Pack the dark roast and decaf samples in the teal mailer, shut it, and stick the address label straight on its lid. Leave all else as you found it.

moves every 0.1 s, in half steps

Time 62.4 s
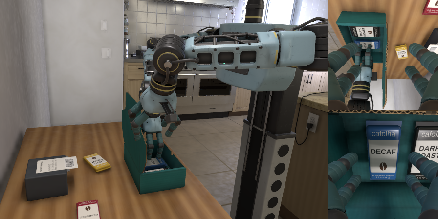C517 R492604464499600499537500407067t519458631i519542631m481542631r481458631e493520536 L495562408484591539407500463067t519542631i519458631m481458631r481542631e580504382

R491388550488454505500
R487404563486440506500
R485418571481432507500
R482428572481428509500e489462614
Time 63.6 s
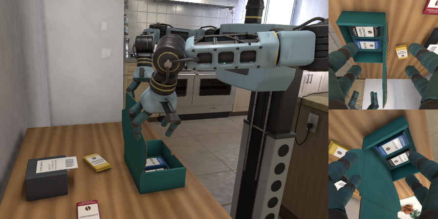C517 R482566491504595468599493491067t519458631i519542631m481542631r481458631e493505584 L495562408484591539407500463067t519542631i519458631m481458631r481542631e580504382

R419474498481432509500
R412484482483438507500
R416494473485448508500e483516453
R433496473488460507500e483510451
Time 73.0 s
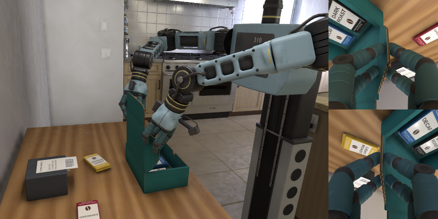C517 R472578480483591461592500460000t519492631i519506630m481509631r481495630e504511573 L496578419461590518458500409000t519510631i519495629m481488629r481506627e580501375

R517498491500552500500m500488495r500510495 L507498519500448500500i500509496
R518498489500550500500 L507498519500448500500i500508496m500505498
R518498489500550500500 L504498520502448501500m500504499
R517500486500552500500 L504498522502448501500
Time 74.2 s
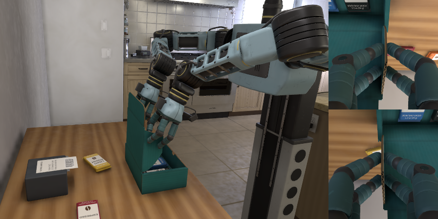C517 R478579476456588484534500406000t519493631i519507630m481508631r481493630e500512560 L497579427457588482538500408000t519509630i519495630m481491629r481507628e568498384

R540518506485520537500 L533516522488480538500
R545524511483510543500 L539522522484490545500
R545528511482504547500i500489495m500490495r500512493 L542528521484496547500
R542532513481500549500 L540532520483500549500e479546515
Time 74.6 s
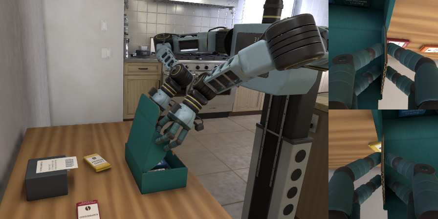C517 R484582478436574480528498404000t519493631i519507630m481508631r481494630e500516559 L503582429439574472544502410000t519509630i519495630m481490629r481507628e566503385

R540536512481498549500 L538534518483502549500
R538538512481498549500m500490496r500512495 L534538519481502549500e478580523
R534542510481498549500 L532540518481500549500r500492496e490606518
R533544510481500549500 L531542516481500549500e506624516
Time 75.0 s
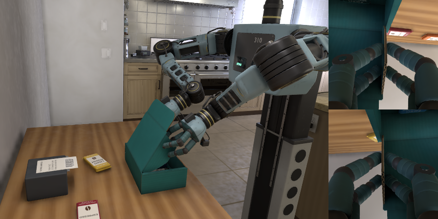C517 R489587479420553473529496404000t519493631i519507630m481508631r481493630e502525556 L507587432422553466543505410000t519509630i519495630m481491629r481507628e563513387

R531546509481500549500 L529544515481500549500e515628519
R527544506482500545500e528580475 L526542512482500545500t499493497i500509496m500505497e520618523
R522540504486498540500e533578487 L520538510484500539500e522600523
R515528505490498526500e528560498 L514526508488500526500e518566518
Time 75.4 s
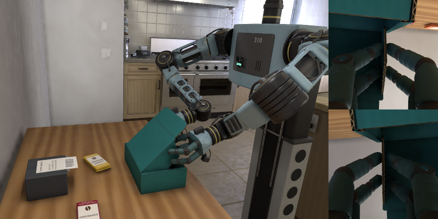C517 R492593480410530469530493405000t519493631i519507630m481507631r481493630e505536552 L511593433412530462541507409000t518509630i519495630m481492628r481507628e565532390

L508514507493500515500
L505506504m500503499
R504504499501500502500
hold
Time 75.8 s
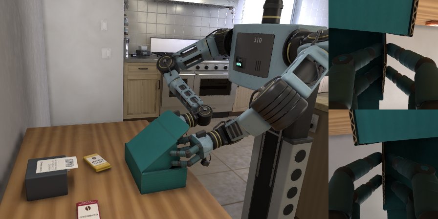C517 R493594481409526469531492405000t519493631i519507631m481507631r481493630e507540552 L511594433411526462541508409000t518509630i519494630m481492628r481507628e567537392

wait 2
Lt500497499i500505498m500501499r500495498
Lt500501500i500501500m500500499r500501500
Lt500502500i500498500m500498500r500502500
Rm500492496r500513493 Lt500504500i500496500m500496501r500504500
L500500500498500499500t500506500i500489500m500493502r500507501
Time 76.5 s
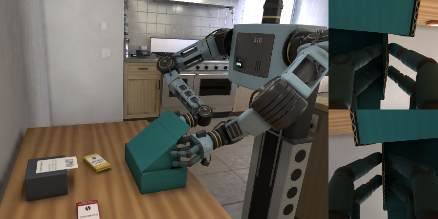C517 R493594481409525469531493405000t519493631i519507631m481508631r481493630e507541552 L511594433411526462541508409003t518512631i519493630m481491628r481511628e567537392

Lt500506500m500494502r500509502
Lt500505500i500492501m500495502r500510503
Lt500503500m500496502r500504502
L513496504r500500501
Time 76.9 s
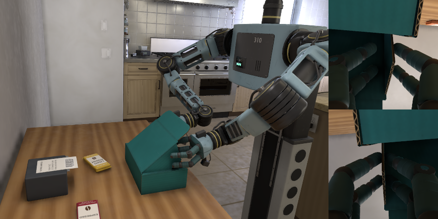C517 R493594481409526469531493405000t519493631i519507631m481509631r481494629e507541552 L511594433411526462541507409020t518520631i519483631m481484630r481520631e567537392

L533490510t500499500e517514493
L553484518i500499500e533528487
L568478523t500498500m500499500e548542485
L575478514497506497500e563534473
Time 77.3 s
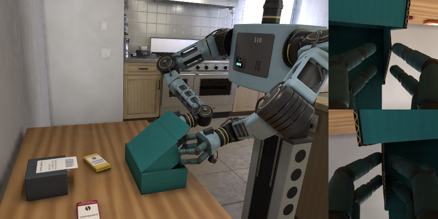C517 R493594481409526469531493405000t519493631i519507631m481509631r481494629e507541552 L519592436411526462541507409020t518519631i519482631m481483631r481518631e571540390

L577478494491514489500e580512449
L566486461484528478500e606474419
L549490429477540466500e643432395
Ri500489495m500489495r500512494 L519492403473550458500e670396393
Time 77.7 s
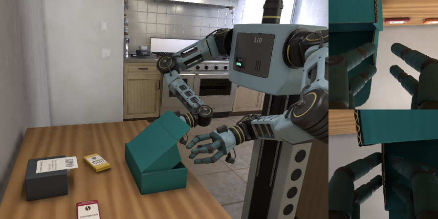C517 R493594481409526469531493405000t519493631i519507631m481509631r481494629e507541552 L528590432410533471530497405020t518518631i519482631m481482631r481518631e585539380

L485484389472554454500e679382414
L449470386474554455500e653384444
L418450390478552456500e606392467
L402434403482550457500
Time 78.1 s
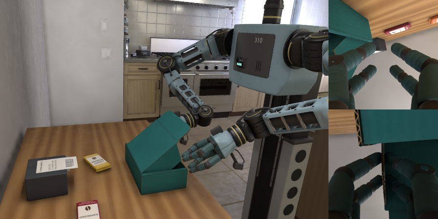C517 R493594480409526469531494405000t519493631i519507631m481509631r481494629e507541552 L521587413418556491495477403020t518518631i519482631m481482631r481518631e610521369

L398424423484550456500
L410420458487550454500
L432422496488552450500e434426503
L459428540491552447500e420428509
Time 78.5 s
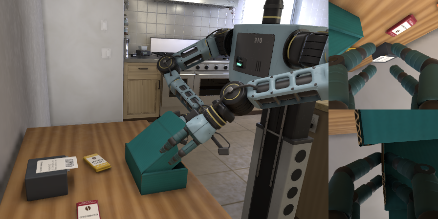C517 R493594480409526469531494405000t519493631i519507631m481509631r481494629e507541552 L508576405434575506463475410020t518518631i519482631m481482631r481518631e607508368

L485436577493554441500e404432519
L504444604493554439500
L515448615492554437500
L521452623492554437500
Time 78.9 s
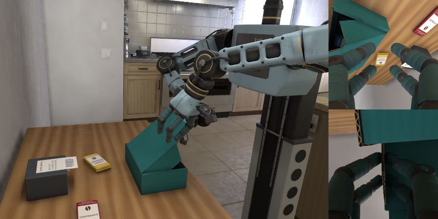C517 R493594480409526469531494405000t519493631i519507631m481509631r481495629e507541552 L507567420464592517434488426020t518518631i519482631m481482631r481518631e592497371

L523454626492554435500
R499500502 L523456626494554436500
L523456626494554436500e369474594
L526460629496552436500
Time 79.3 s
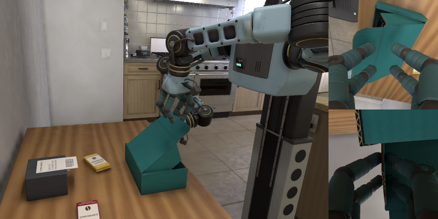C517 R493594480409526469531494405000t519493631i519507631m481509631r481495629e507541552 L511560439503598518415512448020t518518631i519482631m481482631r481518631e572491382

L528470634498548437500
L530488635503538442500
L534508629507526450500e413536607
L532526616511514457500e435542591
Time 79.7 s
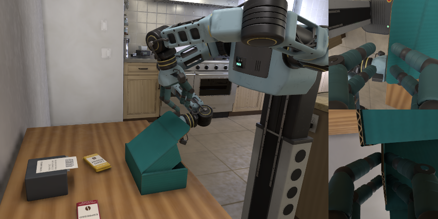C517 R493594481409526469531494405000t518493631i519507631m481510631r481495629e507541552 L516558460536592515414539466020t518518631i519482631m481482631r481518631e554493400

L529536599510506466500
L520542573509502476500
L508546542507500485500
L501538517
